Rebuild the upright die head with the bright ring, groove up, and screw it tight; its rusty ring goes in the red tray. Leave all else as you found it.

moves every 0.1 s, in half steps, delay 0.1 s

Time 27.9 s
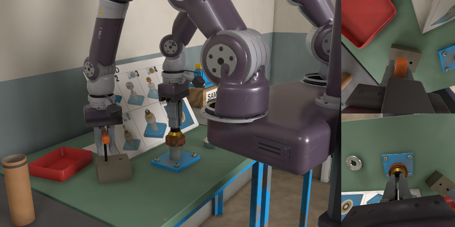C517 R502586502500600500461500408011e545476494 L455597477499600500596501529022e483479457

R501498498499390502500
R501498498500388500500
R501498498500388500500
R501498498497390501500
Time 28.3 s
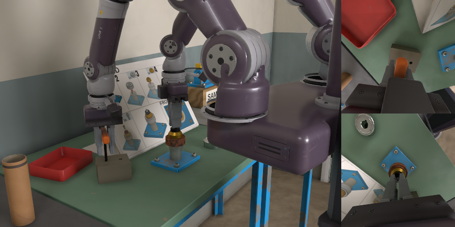C517 R502586502500600500543500410011e545476494 L455597477499600500596501529022e483479457

R501498498497390501500
R501498498499388502500
R501498498499388502500
R501498498499390502500
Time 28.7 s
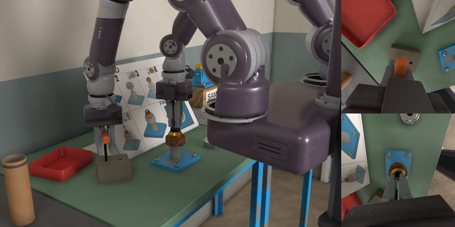C517 R502586502500600500593500462011e545476494 L455597477499600500596501529022e483479457

R501498498499390502500
R501498498497390501500
R503498499497390501500
R503498499499396502500
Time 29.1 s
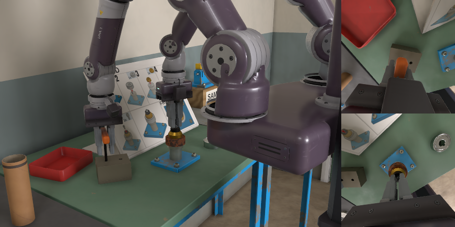C517 R502586502500600500584500554011e545476494 L455597477499600500596501529022e483479457

R503498499499410502500
R503498499500446500500
R503498499500482500500
hold
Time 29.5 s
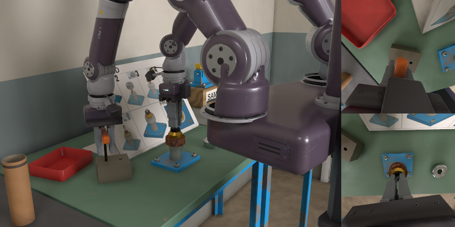C517 R502586502500600500545500589011e546476494 L455597477500600500596500529022e483479457

hold
L503498499
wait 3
R503498499500516500510 L503498499500500500527
R504498497500538500500
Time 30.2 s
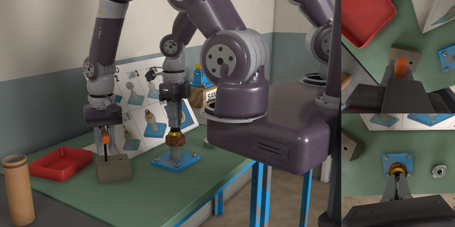C517 R502586502500600500546500589011e546476494 L455597477500600500596500529022e483479457

R504498497500568500500
R503498499500596500500 L502496501
R502500501501608498500 L502484501
R502500501501608498500 L503468499
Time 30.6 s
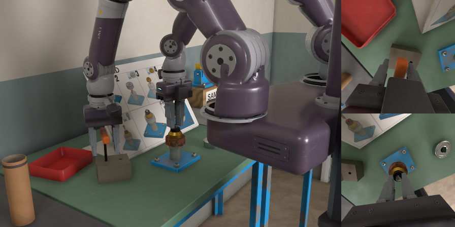C517 R502586502500600500587500549021e546476494 L455596477500600500596500529049e483479457

R503498499502610501500 L503454499
R503498499502610501500 L503446499501500498500
R503498499501610498500 L504442500
R503498499501610498500 L504444497500500500516
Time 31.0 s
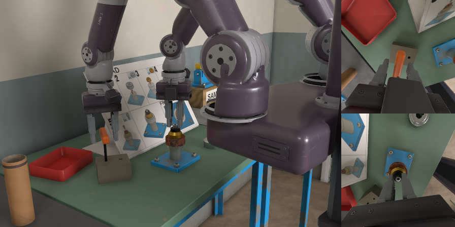C517 R502586502500600500598500478021e546476494 L455588477500600500596500529049e487473454

R502498501503610499500 L511460481
R504500502502610501500 L518480464498500499519
R503500499500610500500 L519494462
R503498499500610500500 L517500470
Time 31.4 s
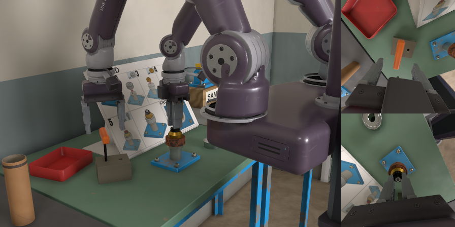C517 R502586502500600500539500408021e546476494 L457579472500600500596500529076e491467449

R503498499503608499500 L511502483
R503498499501608498500
R502500501500610500500
R504500502502610501500
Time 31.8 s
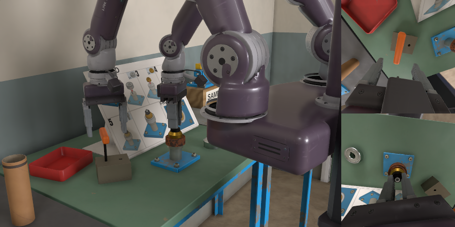C517 R502586502501600500467500406021e545476494 L459580468500600500596500529076e492466447

R504498500502610501500
R503498499500610500500
R503498499500610500500
R503498499503608499500
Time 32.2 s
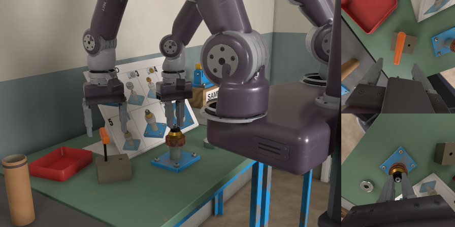C517 R502586502500600499404500472021e546476494 L459580469500600500596500529076e492466447

R503500499503610499500
R503500499500610500500
R502498501500608500500
R502498501502608501500
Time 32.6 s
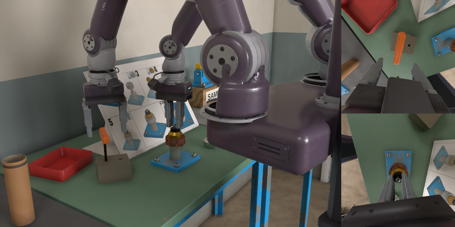C517 R502586502501600499415501553021e545476494 L459580469500600500596500529076e492466447

R503498499502602501500
R503498499502590501500
R504498500500554500500
R504500500500518500500
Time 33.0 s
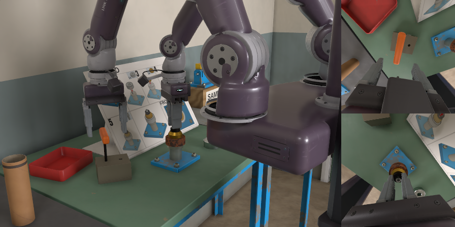C517 R502586502500600500470500595021e546476494 L459580469500600500596500529076e492466447

hold
hold
R502498501500484500487
R502498501500462500500
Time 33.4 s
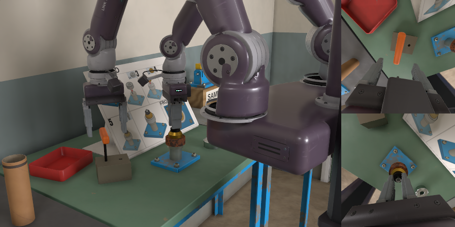C517 R502586502500600500472500596021e546476494 L459580469500600500596500529076e492466447

R503498499500432500500
R503498499500406500500
R503498499499394502500
R503498499499392502500
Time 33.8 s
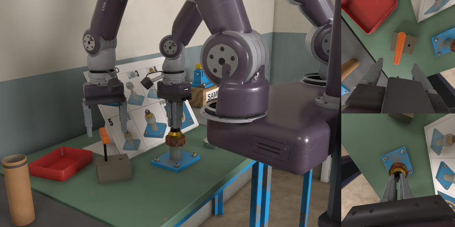C517 R502586502500600500424500565012e546476494 L459580469500600500596500529076e492466447

R503498499498390499500
R503498499498392499500
R500498500498392499500
R500498500500392500500
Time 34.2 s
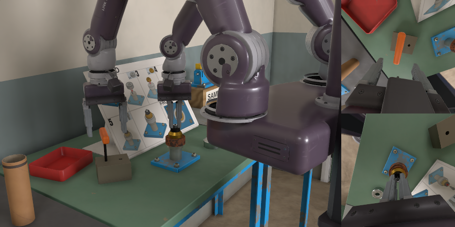C517 R502586502500600500400500498012e546476494 L459580469500600500596500529076e492466447

R500498500499392502500
R500498500497392501500
R500498500497392501500
R500498500499392502500
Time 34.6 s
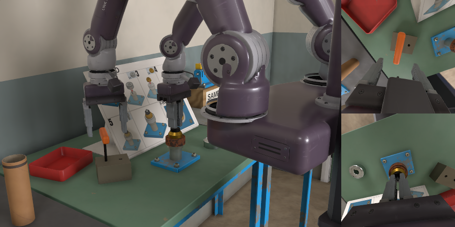C517 R502586502500600500442500418012e546476494 L459580469500600500596500529076e492466447

R500498500499392502500
R501498498500392500500
R501498498500392500500
R501498498499392502500
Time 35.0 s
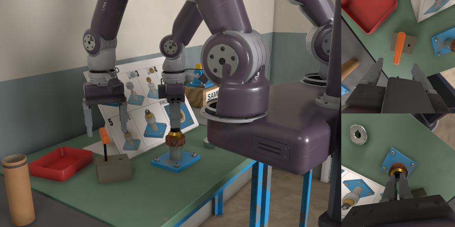C517 R502586502501600500521500402012e546476494 L459580469500600500596500529076e492466447

R501498498497392501500
R501498498498392499500
R501496498499392502500
R501496498499392502500
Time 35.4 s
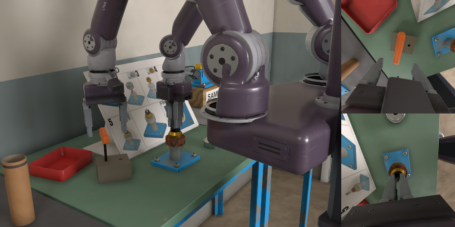C517 R502586502501600500586500450012e546476494 L459580469500600500596500529076e492466447

R501496498498392499500
R501496498498392499500
R501496498497392501500
R501496498499394502500
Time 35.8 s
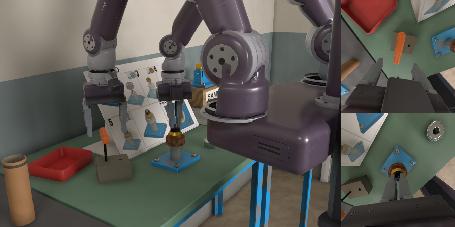C517 R502586502501600500598499520012e546477494 L459580469500600500596500529076e492466447

R501496498499398502500
R501496498497410501500
R501498498497448501500
R501498498499484502500
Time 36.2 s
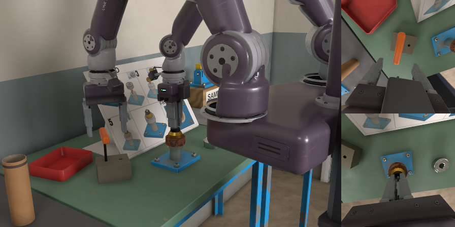C517 R502586502501600500554499584012e546476494 L459580469500600500596500529076e492466447

hold
hold
R501498498500518500510
R501498498499540502509
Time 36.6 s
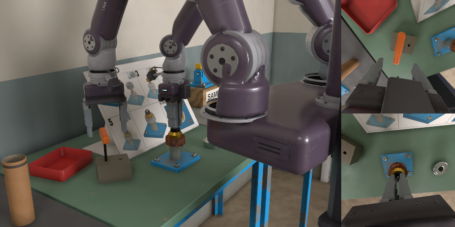C517 R502586502500600500553499585012e546476494 L459580469500600500596500529076e492466447

R504498497499570502500
R503498499500600500500
R503498499500612500500
R503498499500614500500
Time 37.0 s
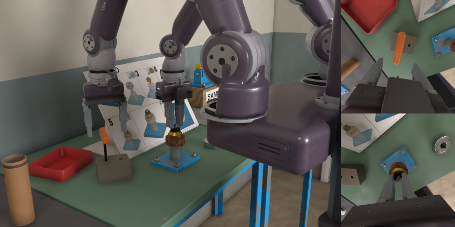C517 R501586502500600500587500550021e546476494 L459580469500600500596500529076e492466447

R504498500501612498500
R502498501501612498500
R502498501501614498500
R504498500502614501500
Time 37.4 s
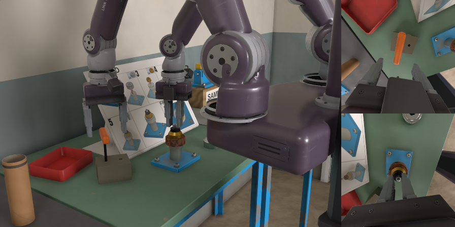C517 R501586502500600500594500466021e546476494 L459580469500600500596500529076e492466447

R504498500502614501500
R503498499500612500500
R503498499500612500500
R503500499501614498500
